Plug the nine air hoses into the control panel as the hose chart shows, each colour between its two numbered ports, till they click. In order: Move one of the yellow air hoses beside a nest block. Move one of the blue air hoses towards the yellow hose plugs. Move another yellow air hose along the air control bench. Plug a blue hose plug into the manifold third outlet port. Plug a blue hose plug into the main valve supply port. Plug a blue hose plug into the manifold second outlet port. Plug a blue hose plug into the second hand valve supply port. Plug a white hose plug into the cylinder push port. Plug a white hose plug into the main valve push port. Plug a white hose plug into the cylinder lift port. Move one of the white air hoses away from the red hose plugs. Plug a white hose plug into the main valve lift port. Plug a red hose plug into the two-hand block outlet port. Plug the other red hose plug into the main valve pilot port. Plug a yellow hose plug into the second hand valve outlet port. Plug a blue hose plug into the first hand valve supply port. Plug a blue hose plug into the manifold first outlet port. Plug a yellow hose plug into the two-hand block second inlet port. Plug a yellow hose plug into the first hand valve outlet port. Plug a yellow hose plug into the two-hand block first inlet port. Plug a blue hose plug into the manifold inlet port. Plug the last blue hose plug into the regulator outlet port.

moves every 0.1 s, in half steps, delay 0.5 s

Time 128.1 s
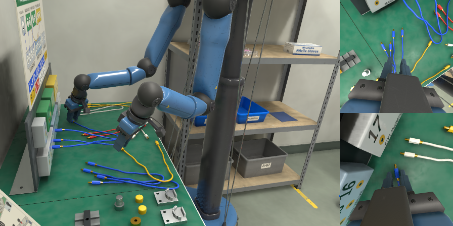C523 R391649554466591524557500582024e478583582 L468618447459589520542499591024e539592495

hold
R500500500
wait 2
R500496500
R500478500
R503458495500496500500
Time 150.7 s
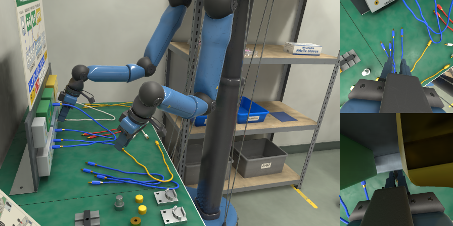C523 R388637528461591488472500596012e477582579 L469618447459589520542499591024e539592495

hold
R503498500500500500512
hold
hold
hold
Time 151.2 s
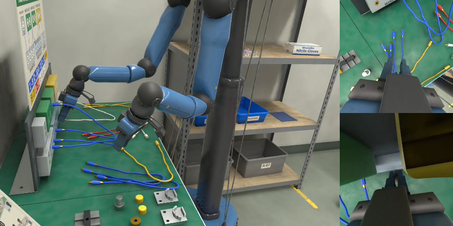C523 R389637528459591487471501596012e478583580 L468618447459589520542499591024e539592495

R504496502
R512482506
R527466509
R556464516
R586468524
R600476526500496500500
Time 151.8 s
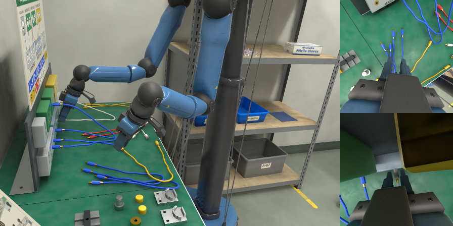C523 R389636528459590487472501596024e479583580 L468618447459589520542499591024e539592495

R601482522502490499500
R598488511502482499500
R595494501502472499500
R589496493502466496500
R584498490502462496500
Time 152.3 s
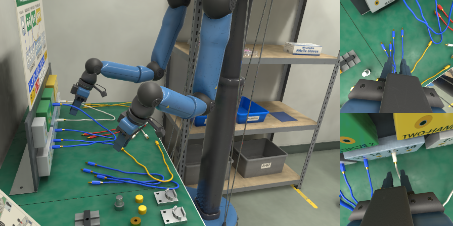C523 R404628532459590487471501596024e489587586 L468618447459589520542499591024e539592495

R582498488502462499500
R582498488502464499500
R581498487500464497500
R580498488500462497500
R580500488502462499500
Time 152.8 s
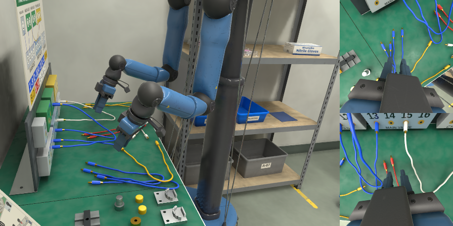C523 R430625533464591479449500586024e506592598 L468618447459589520542499591024e539592495

R580504488502464499504
R580520488500464497500
R575540489502466499510
R558556492502474499500
R536562494500484497500
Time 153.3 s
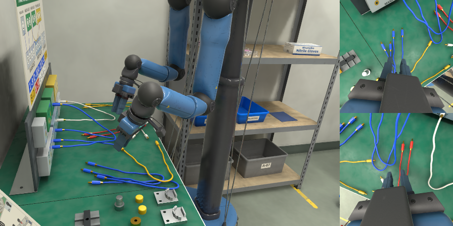C523 R452624530475592469422500563024e515592607 L468618447459589520542499591024e539592495

R519544498500492497500
R507518499
R502506499
hold
R500498500
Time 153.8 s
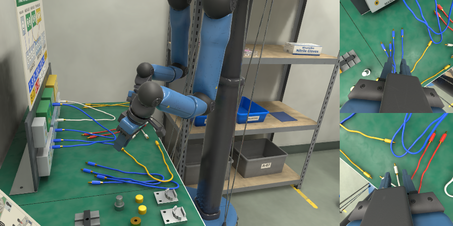C523 R471634527485592465407500538034e519591616 L468618447459589520542499591024e539592495

hold
hold
hold
R494514499498500501490
R490530497
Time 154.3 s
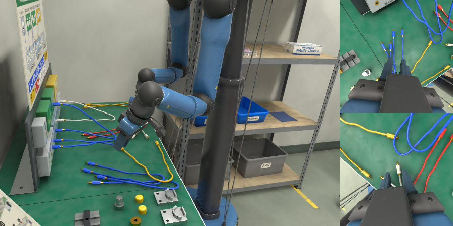C523 R473639527487593465407500536034e520591617 L468618447459589520542499591024e539592495

R492538496
R493538495
R495532494
R496524495
R498514497
hold
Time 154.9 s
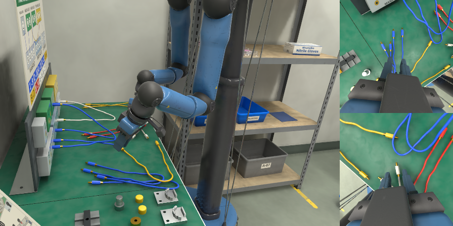C523 R472642527486592464407500536028e520591617 L468618447459589520542499591024e539592495

hold
R501498502500500500476
hold
hold
hold
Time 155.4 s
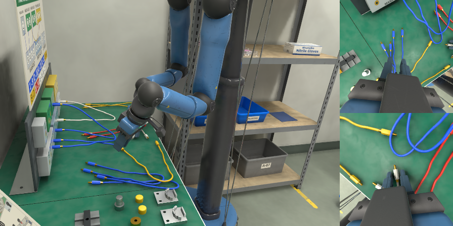C523 R470650525486592464407500536024e519591615 L468618447459589520542499591024e539592495

hold
hold
R500496500
R500476500
R497454505500502500500
R483436526500510500500
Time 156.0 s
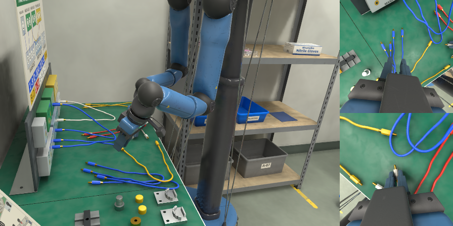C523 R470650525486592464407500536012e519591615 L468618447459589520542499591024e539592495

R469424548500520500500
R460424562500526500500
R455430572500530500500
R450434573500532503500
R446436574500532503500
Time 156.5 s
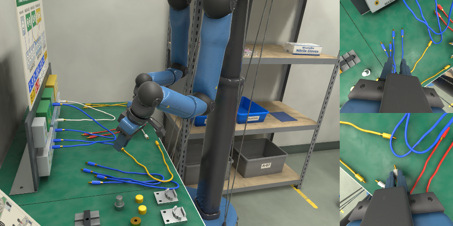C523 R470643527486592464407500537011e519591615 L468618447459589520542499591024e539592495

R438446573501534502500
R428462570501536502500
R415486563500536500500
R405508555498534501500
R399524547500534503500
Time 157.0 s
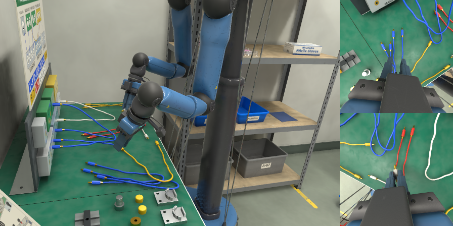C523 R458623545476592468420500560011e526590618 L468618447459589520542499591024e539592495

R399534540501532502500
R401540536501530502500
R401540533500528503500
R400540526500526503500
R399538514501522502500
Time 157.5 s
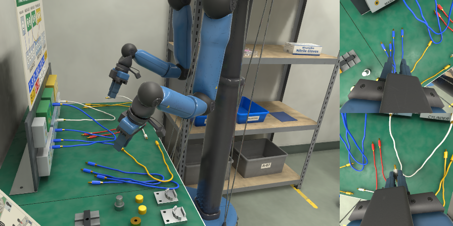C523 R436618562467591476443501582011e524591609 L468618447459589520542499591024e539592495

R398538497501514502500
R399534486
R409528478501502502500
R421520478
R449508484
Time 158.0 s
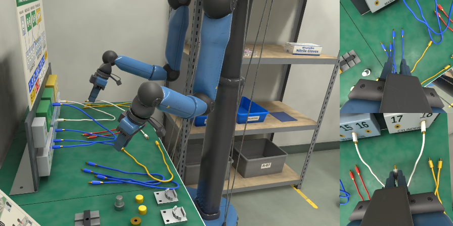C523 R409629570461591485466501594011e508592602 L468618447459589520542499591024e539592495

R475500491
R492500496
hold
hold
hold
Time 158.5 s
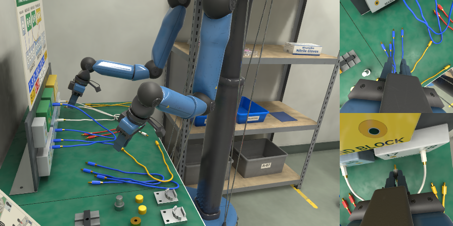C523 R385637566460591488471500596011e486588596 L468618447459589520542499591024e539592495

hold
hold
hold
hold
hold
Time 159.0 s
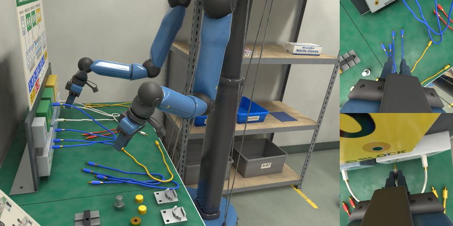C523 R383637565460591488471500596011e483587595 L468618447459589520542499591024e539592495

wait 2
R496500498
R493500498498500501500
R490498497
R490498497
R489498496
R489500496
R486498496
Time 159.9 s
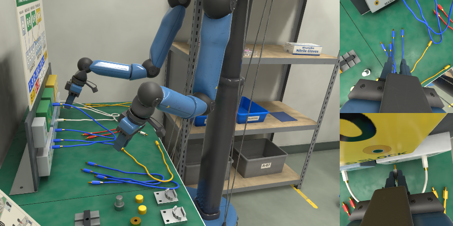C523 R382637565460591488471500596011e483587595 L468618447459589520542499591024e539592495

R483498495
R479498493498500504500
R479498493
R477496493
R474496493
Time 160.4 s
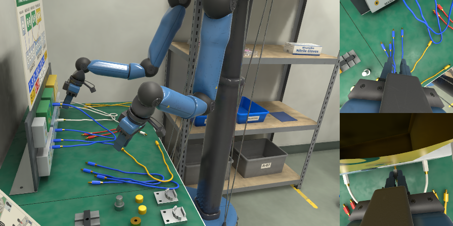C523 R380637564460591488471500596011e480586594 L468618447459589520543499591024e539592495

R474496493499500506500
R477496493
R483496495
R493498498
R500498500498500504500
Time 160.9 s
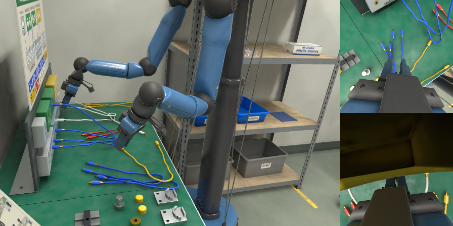C523 R378637564460591487471501596011e478585593 L469618448459589520543499591024e539592495

R504498499498500501500
R504498499
hold
R503498500500500500500
hold
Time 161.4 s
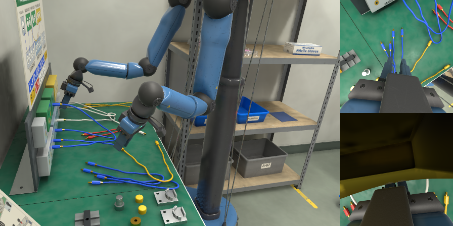C523 R378637564459590488471500596011e478585593 L468618447459589520542499591024e539592495

R504498499500500500513
hold
hold
hold
hold
hold
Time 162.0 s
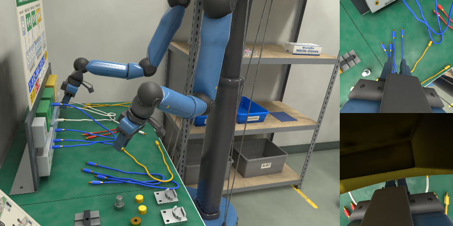C523 R378637564459590488471500596011e479585593 L468618447459589520542499591024e539592495

R501498502 L501500504
R511484504 L501502520499502498500
R525466509 L501504543498502497500
R549456517500498500500 L503506572496502495500
R571454528500496500500 L508506593497502492500
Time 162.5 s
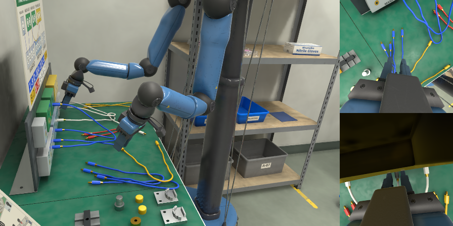C523 R378636564459590487471500596024e479585593 L468618447459589520542499591024e539592495

R575464546500486500500 L508506601497504492500
R564474559500474500500 L507508602497504492500
R554482562500466500500 L504510602497504492500
R547486562500464500500 L504510602497504492500
R547488562500464500500 L503510600497504492500
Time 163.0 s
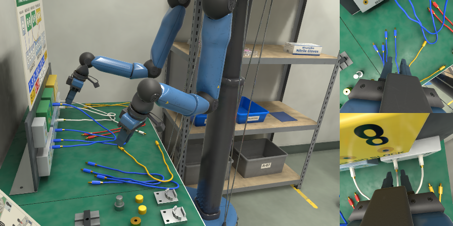C523 R386629566459590487470500595024e485588595 L468619459462591519544500590024e543592500

R548488564500466503500 L500510600497504492500
R548488564500466503500 L496510601498502491500
R550488563500464500500 L490510600498502491503
R547488562500464500500 L482510599497504492500
R544490559500468500500 L475510597497504492504
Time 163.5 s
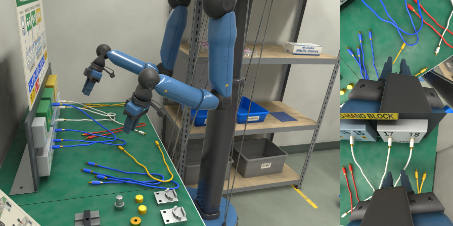C523 R403622582463590476446500584024e500591602 L470622487470594516547500588024e558591506

R536492548500474500500 L469510596497504490500
R526494536499480498500 L463510595497504490500
R512496518 L459510594497504490500
R502498506502498499500 L457510590497504490504
L456510589495506491500
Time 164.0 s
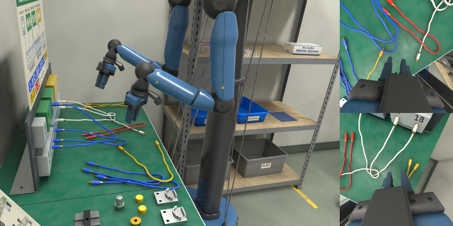C523 R416619599472589464421500562024e507592604 L468625515478597512549501587028e558591499

R500500500 L457510588495504491500
L463508578497504492500
L470506565498504494500
L481504538
L492504512
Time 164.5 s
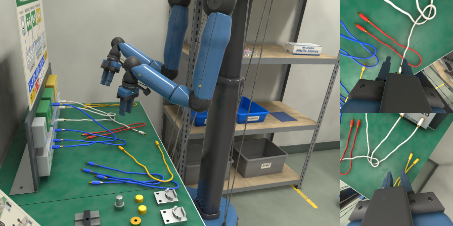C523 R421618606476589461414500552024e506592605 L458628540487599508552500585032e537592502

hold
hold
hold
hold
L500516500500498500487
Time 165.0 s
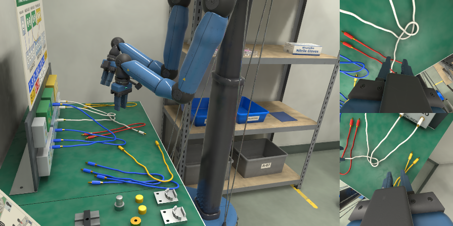C523 R421618606477589461415500552024e506592605 L450630557493600505555500584032e521589513

L500534497
L499554496500496500500
L496566495500496500500
L496560498500496500500
L496544501
